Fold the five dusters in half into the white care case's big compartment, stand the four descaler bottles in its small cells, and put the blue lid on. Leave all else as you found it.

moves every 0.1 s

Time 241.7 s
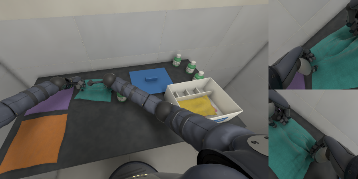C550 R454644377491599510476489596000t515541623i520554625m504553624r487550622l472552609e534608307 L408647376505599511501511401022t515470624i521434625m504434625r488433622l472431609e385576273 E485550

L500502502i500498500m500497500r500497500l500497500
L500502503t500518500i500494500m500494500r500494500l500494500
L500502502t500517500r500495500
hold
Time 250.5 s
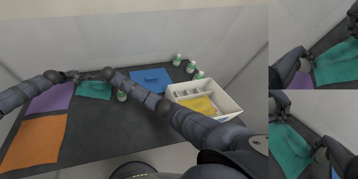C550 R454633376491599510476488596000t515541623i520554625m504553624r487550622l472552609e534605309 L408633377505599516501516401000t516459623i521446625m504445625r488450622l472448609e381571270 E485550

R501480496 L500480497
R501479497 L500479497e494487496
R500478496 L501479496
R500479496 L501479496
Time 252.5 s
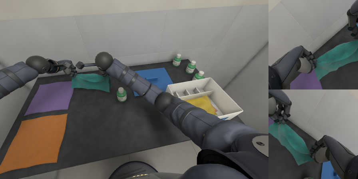C550 R455612372491599509476489596000t515541623i520554625m504553624r487550622l472552609e533600314 L409612372505599516501516401000t516459623i521446625m504445625r488450622l472448609e376562266 E485550

hold
hold
hold
hold
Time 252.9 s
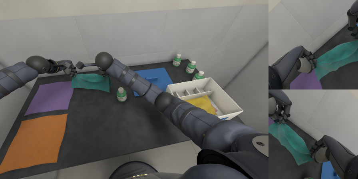C550 R455612372491599509476489596000t515541623i520554625m504553624r487550622l472552609e533600314 L409612372505599516501516401000t516459623i521446625m504445625r488450622l472448609e376562266 E485550

hold
hold
hold
R501496500501500500500 L501495498500501500500
R502491500501500499500 L502490497500502501500
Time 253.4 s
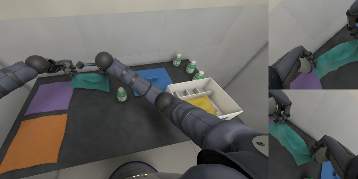C550 R455611372491599510476488596000t515541623i520554625m504553624r487550622l472552609e533600314 L409611372505599516500516401000t516459623i521446625m504445625r488450622l472448609e376562266 E485550

R504485500502499498500 L504484495500504501500
R505480499503498498500 L505480493500505502500
R506475500503497498500 L507475491501506502500e495485495
R507471500504496498500 L509471490501506503500e495484494
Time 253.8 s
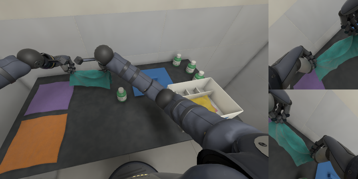C550 R457601372494599514472485595000t515541623i520554625m504553624r487550622l472552609e534596316 L412601369503599517492517402000t516459623i521445625m504445625r488450622l472448609e374557264 E485550

R509471499504494497500 L511471488
R511472499504493498500 L513472488501501503500
R511476499503492498500e516486512 L513476488501499503500
R511479500503492498500e520482514 L512479490501498502500
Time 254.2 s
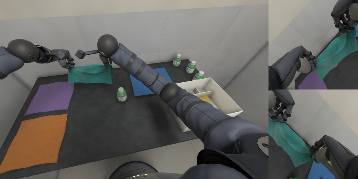C550 R462591372496598519462481590000t515541623i520554625m504553624r487550622l472552609e538592320 L416590364499598518490518402000t516459623i521445625m504445625r488450622l472448609e372552263 E485550

R510483500502492499500e518487510 L511483491502498502500
R508486499502491499500e514493505 L511486492502498502500
R507489499502492499500e513494504 L509490493501497502500
R506493500501494499500e513493505 L508492494501497501500
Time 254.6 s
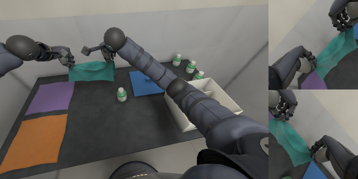C550 R465585372495598522451479585000t515541623i520554625m504553624r487550622l472552609e545587323 L420585361496598521494520402000t516459623i521445625m504445625r488450622l472448609e372550262 E485550

R505497500500496499500 L506496496501497501500
R503497500500497500500 L504497498
R501498500500498500500
hold
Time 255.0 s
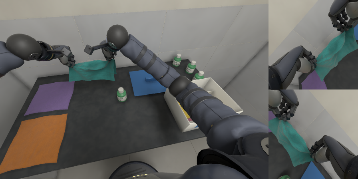C550 R466584372494598521448479583000t515541623i520554625m504553624r487550622l472552609e547586324 L422584360495598521496521402000t516459623i521445625m504445625r488450622l472448609e373549263 E485550

L500500499
hold
hold
hold
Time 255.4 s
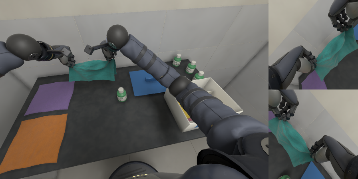C550 R466584372495598521448479583000t515541623i520554625m504553624r487550622l472552609e547586324 L422584360495598521495521402000t516459623i521445625m504445625r488450622l472448609e373549263 E485550

hold
hold
B500500497
L500500500501499500500 B500500487
B500500473
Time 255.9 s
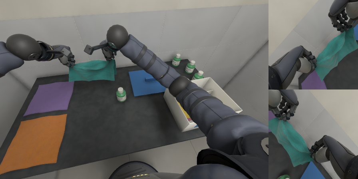C550 R466584372495598521448479583000t515541623i520554625m504553624r487550622l472552609e547586324 L422584360495597522496522402000t516459623i521445625m504445625r488450622l472448609e373549263 E485550

R502500500 L503500501500500500500 B500500459
R504500501 B500500447
B500500438
L502499500 B500500430
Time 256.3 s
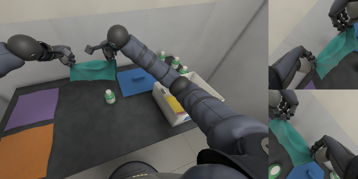C550 R466584372495598521448479583000t515541623i520554625m504553624r487550622l472552609e548586324 L422584360495597522496522402000t516459623i521445625m504445625r488450622l472448609e373549263 E485550

B500500426
R501499499 Li499508498 B500500424
L501500500 B500500425
Ll500501500 B500500428
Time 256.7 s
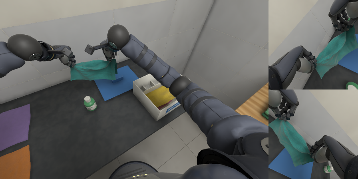C550 R467584372495598521448479583000t515541623i520554625m504553624r487550622l472552609e551586323 L422584360495597522496521402000t516458623i521446626m504445625r488450622l472448609e374549266 E485550

R500500500 Lm500503499r500501500 B500500434
B500500443
R499500499 Lt501491497 B500500454
L498499499 B500500467
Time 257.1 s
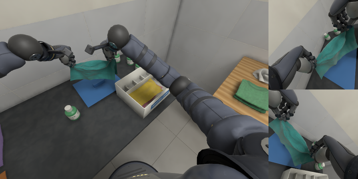C550 R466584372494598521448479583000t515541623i520554625m504553624r487550622l472552609e547586324 L422584360494597522496521402000t516458623i521446626m504446625r488451622l472449609e373549263 E485550

R498499499 Li500508497 B500500481
Ll500501500
R497500499 L498500498
R498500499 Li499508497
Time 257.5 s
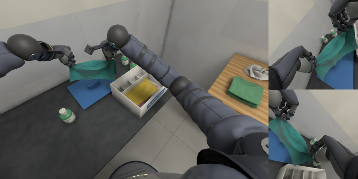C550 R466584372494598521448479583000t515541623i520554625m504553624r487550622l472552609e547586324 L422584360494597522496521402000t516458623i522446626m504446625r488451622l472450609e373549263 E485550

hold
hold
hold
hold
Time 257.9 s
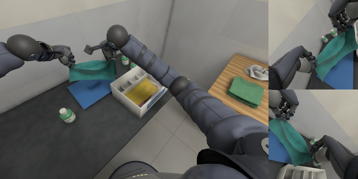C550 R466584372495598521448479583000t515541623i520554625m504553624r487550622l472552609e547586324 L422584360495597522496522402000t516458623i521446626m504446625r488451622l472450609e372549262 E485550

L499500500
hold
hold
hold
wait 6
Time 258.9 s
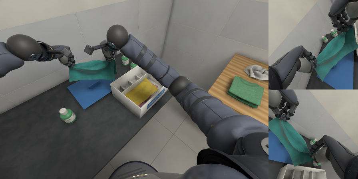C550 R466584372495598521448479583000t515541623i520554625m504553624r487550622l472552609e547586324 L422584360495597522496522402000t516458623i521446626m504446625r488451622l472450609e373549262 E485550

R505500501500499500500 L505500500500499500500
R510500502500498500500 L511500499
R517500504500497500500 L519500499500498500500
R523499505500497500500 L524499500500497500500
